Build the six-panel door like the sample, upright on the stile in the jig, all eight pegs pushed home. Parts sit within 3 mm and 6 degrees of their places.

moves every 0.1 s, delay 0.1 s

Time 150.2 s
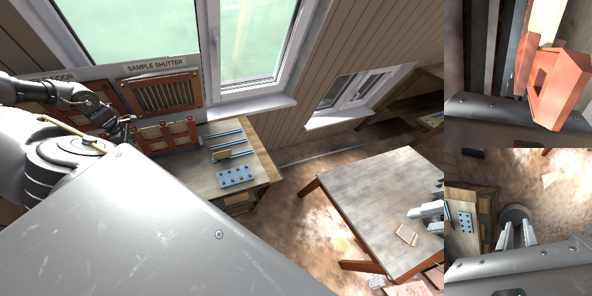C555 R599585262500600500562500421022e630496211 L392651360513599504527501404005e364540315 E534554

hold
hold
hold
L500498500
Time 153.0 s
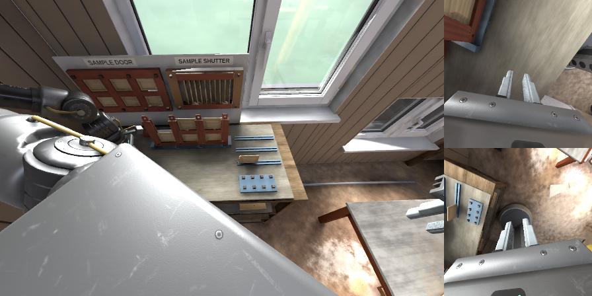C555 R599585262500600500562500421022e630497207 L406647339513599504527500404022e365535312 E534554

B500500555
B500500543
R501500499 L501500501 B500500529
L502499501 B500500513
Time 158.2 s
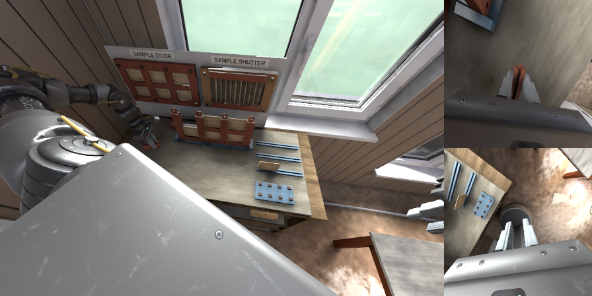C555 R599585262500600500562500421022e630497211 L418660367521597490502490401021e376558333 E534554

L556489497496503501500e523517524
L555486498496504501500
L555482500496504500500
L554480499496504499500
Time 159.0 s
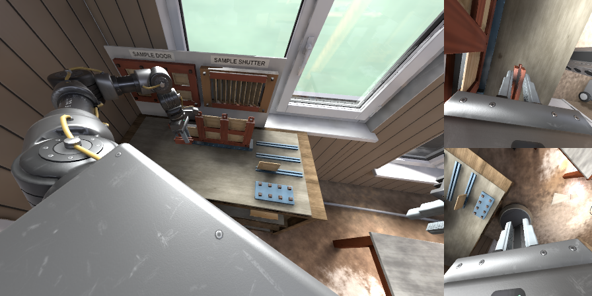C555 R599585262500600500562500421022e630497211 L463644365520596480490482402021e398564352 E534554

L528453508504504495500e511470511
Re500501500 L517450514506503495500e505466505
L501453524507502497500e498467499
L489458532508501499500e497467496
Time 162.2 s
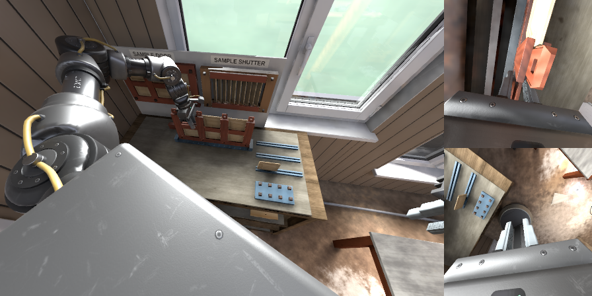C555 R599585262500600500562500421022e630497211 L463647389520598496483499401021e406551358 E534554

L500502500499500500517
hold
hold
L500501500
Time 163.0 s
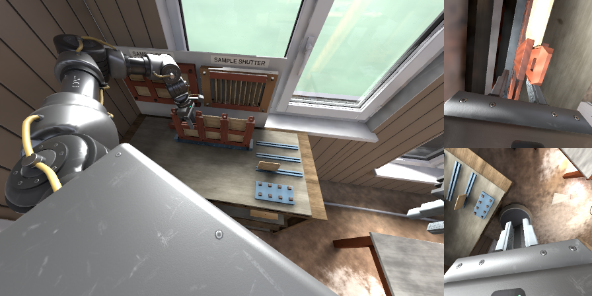C555 R599585262500600500562500421022e630497211 L463644389520598495483498401038e406550358 E534554

L496471472500500500482
L501476461
L510482457
L526490462500500499500
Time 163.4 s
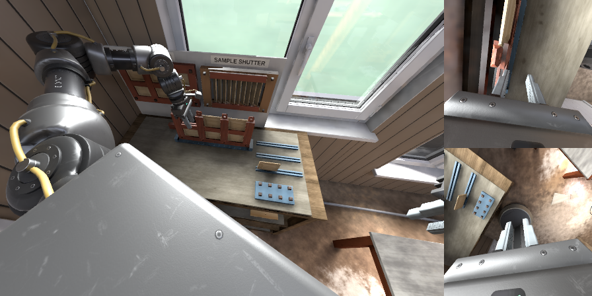C555 R599585262500600500562500421022e630497211 L463633377520598495483499401028e399547353 E534554

L541498469499500498500e521494512
L550503475499500497500
L553503478499500496500
L552504479499500496500
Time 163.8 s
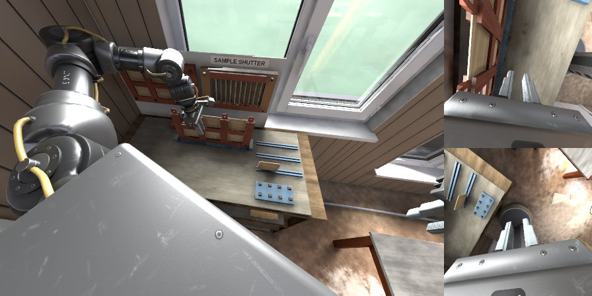C555 R599585262500600500562500421022e630497211 L480632364523597495484499401020e405545357 E534554

L552505480499500496500
L552506481500500496500
L552506482500500496500e545502513
L553507482500501496500
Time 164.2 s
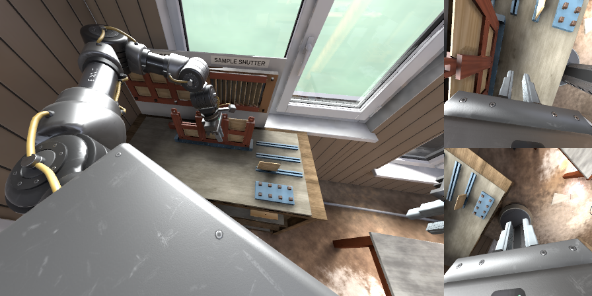C555 R599585262500600500562500421022e630497211 L502634356528596494484499401020e423547364 E534554

L553507483500500496500
L553508483500500496500
L552508483499500496500
L551509483500500496500e548509500
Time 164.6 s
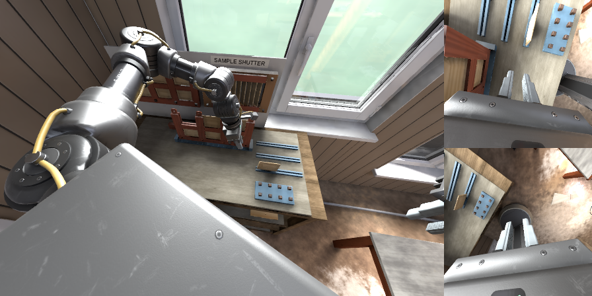C555 R599585262500600500562500421022e630497211 L526638347533594494483499401020e448551367 E534554

L551511484500500496500
L551512485500500496500
L550513485500500496500
L544513487500500497500
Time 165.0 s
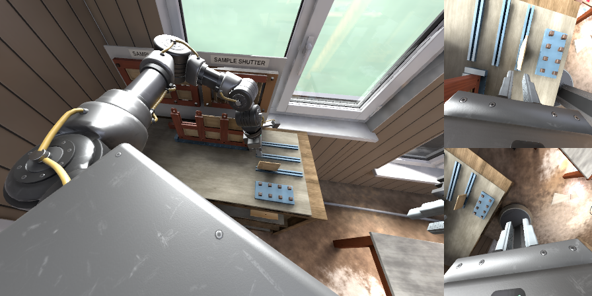C555 R599585262500600500562500421022e630497211 L545642341537593493483500401020e463554366 E534554

L537514489500500497500
L525515493
L515514496
L507509498
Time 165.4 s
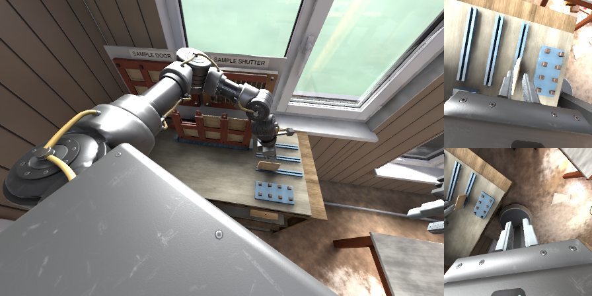C555 R599585262500600500562500421022e630497211 L559648337540591493483500401020e477560363 E534554

hold
hold
hold
hold
L500509500
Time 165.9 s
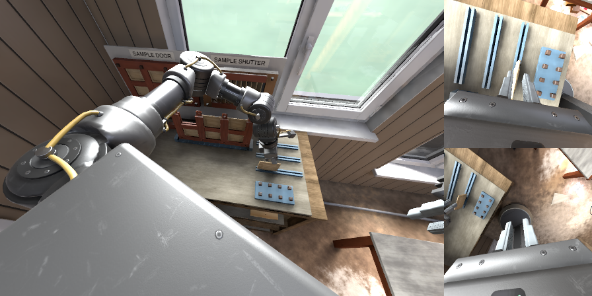C555 R599585262500600500562500421022e630497211 L560650337540591493483500401020e479562362 E534554

L499518501
L499522500
L500517500
L500510500
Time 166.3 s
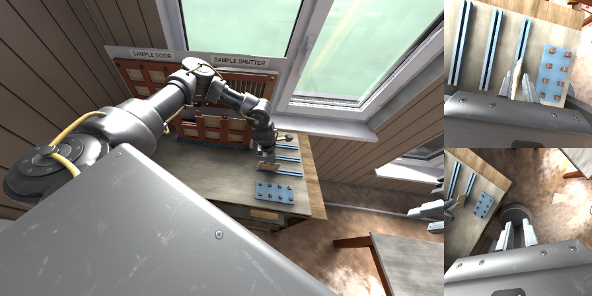C555 R599585262500600500562500421022e630497211 L560656337540591493483500401020e479566361 E534554

L500503500
hold
L500500500500500500480
L500500500
hold
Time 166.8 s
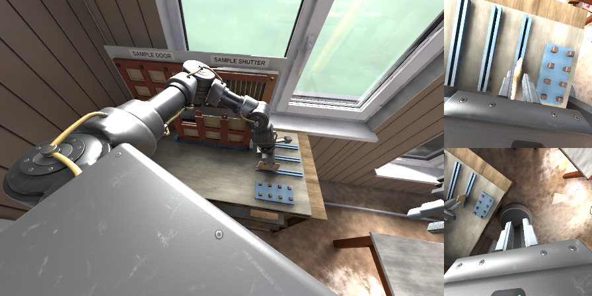C555 R599585262500600500562500421022e630497211 L560658337540591493483500401020e479568361 E534554

hold
hold
hold
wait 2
L499488501e499488502
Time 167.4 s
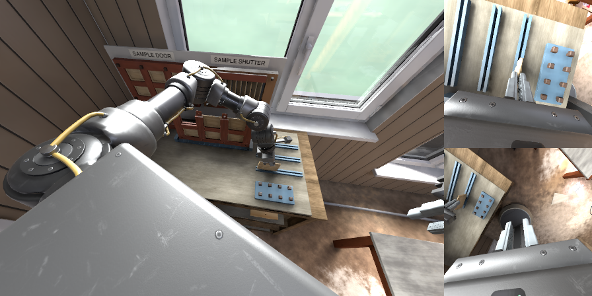C555 R599585262500600500562500421022e630497211 L560658337540591493483500401005e479568361 E534554

L495475502
L484467508
L471467514
L463466519
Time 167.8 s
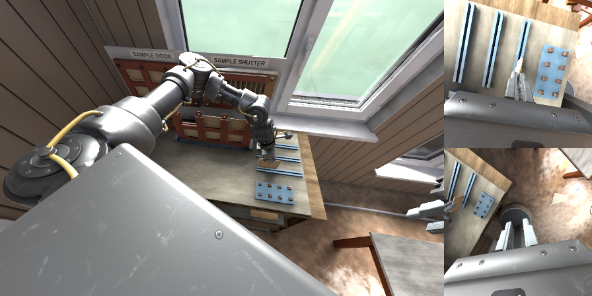C555 R599586262500600500562500421022e630497211 L555649339540591493483500401005e472559364 E534554

L460469520
L458471521
L458472522
L458473521
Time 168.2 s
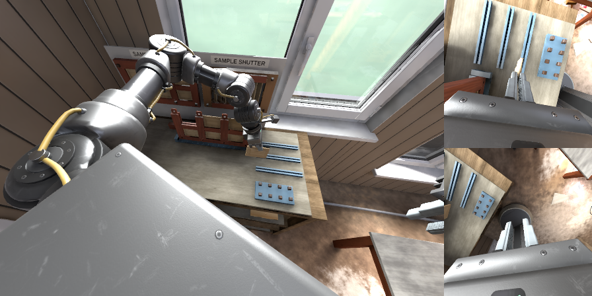C555 R599585262500600500562500421022e630497211 L541637347540591493483500401005e457553367 E534554

L457474522e453480497
L457475522e452481495
L457475522
L457476522
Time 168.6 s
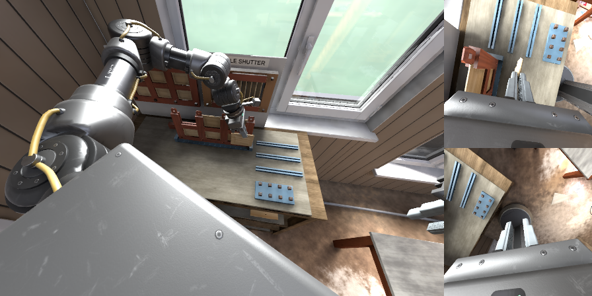C555 R599585262500600500562500421022e630497211 L523626356540591493483500401005e436545366 E534554

L456477522
L456476523
L456477523
L456478523
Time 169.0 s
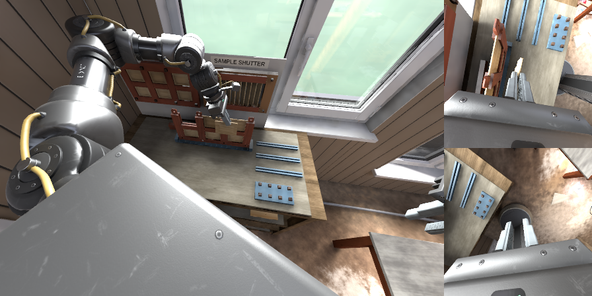C555 R599586262500600500562500421022e630497211 L505617366540591493483500401005e417541362 E534554

L456479523
L455479523
L455479524e475495484
L455481523e478495485
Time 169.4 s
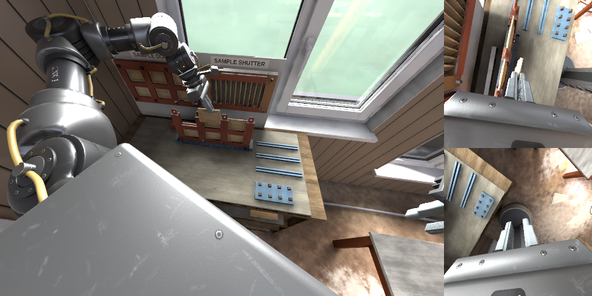C555 R599586262500600500562500421022e630497211 L487607376541591493483500401005e402540355 E534554

L456483523
L459486521
L465492519
L474499514e493495494
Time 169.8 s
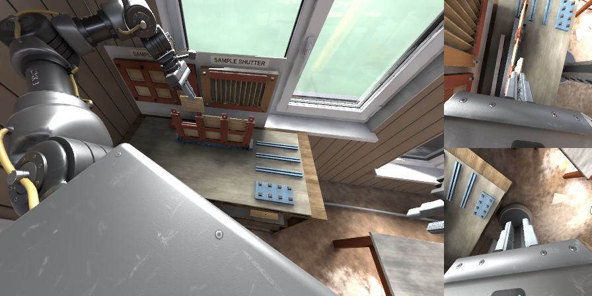C555 R599585262500600500562500421022e630497211 L468599385541591493483500401005e394539349 E534554

L482504510
L492503505
hold
L500500500
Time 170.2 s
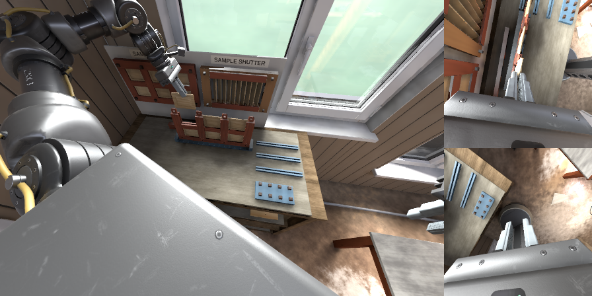C555 R599585262500600500562500421022e630497211 L460600389540591493483500401005e392538348 E534554

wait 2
L500501500
L500504500
L500510500
L500516500
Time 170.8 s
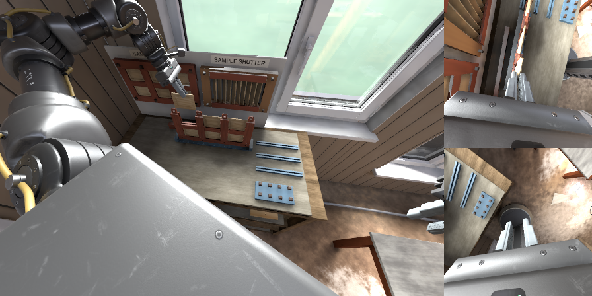C555 R599585262500600500562500421022e630497211 L460601390540591493483500401005e392538348 E534554

L500518500
L499518499
L500518500
L500519500
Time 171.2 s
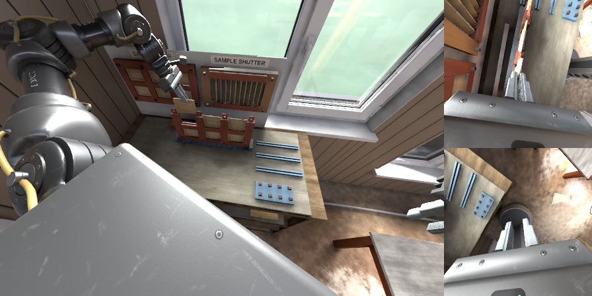C555 R599585262500600500562500421022e630497211 L460608390540591493483500401005e392540348 E534554

L500523500
L499527500
L499528500
L500527500
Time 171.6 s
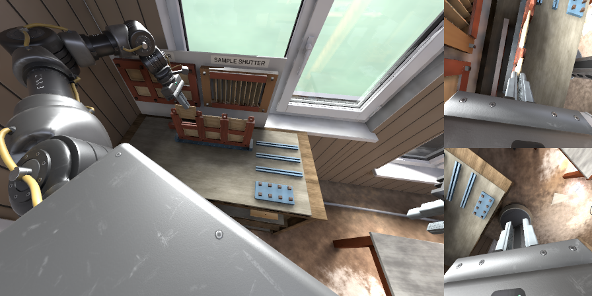C555 R599585262500600500562500421022e630497211 L460617390540591493483500401005e392544348 E534554

L500522499
L500517500
L500509500
hold
